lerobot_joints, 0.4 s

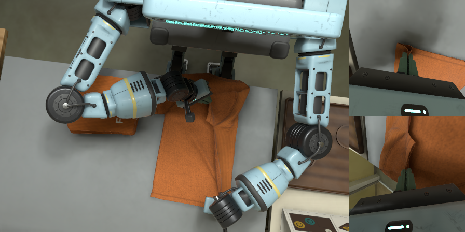R joints 119 27 -113 140 -126 46 97, 275 12 842, -1 55 -84, 46 -74 -49, 2. L joints 103 12 -74 65 -115 95 46, 623 96 838, 6 7 -100, -5 -100 -8, 2. Torso joints 383. Base. Camera 476 -81 2002, -11 -1 -99, -12 99 0
{"right_j1.pos": 118.7, "right_j2.pos": 27.5, "right_j3.pos": -112.7, "right_j4.pos": 140.2, "right_j5.pos": -125.8, "right_j6.pos": 46.4, "right_j7.pos": 96.6, "right_grip.pos": 2, "left_j1.pos": 103.0, "left_j2.pos": 12.5, "left_j3.pos": -74.0, "left_j4.pos": 64.9, "left_j5.pos": -114.7, "left_j6.pos": 95.4, "left_j7.pos": 45.9, "left_grip.pos": 2, "t1.pos": 382.5, "forward.pos": 0.0, "left.pos": 0.0, "turn_left.pos": 0.0}

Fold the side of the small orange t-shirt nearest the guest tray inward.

{"right_j1.pos": 118.3, "right_j2.pos": 27.8, "right_j3.pos": -113.2, "right_j4.pos": 140.1, "right_j5.pos": -126.4, "right_j6.pos": 46.2, "right_j7.pos": 96.3, "right_grip.pos": 0, "left_j1.pos": 103.1, "left_j2.pos": 11.9, "left_j3.pos": -74.4, "left_j4.pos": 64.3, "left_j5.pos": -114.9, "left_j6.pos": 95.7, "left_j7.pos": 45.8, "left_grip.pos": 0, "t1.pos": 381.9, "forward.pos": 0.1, "left.pos": 0.0, "turn_left.pos": 0.0}
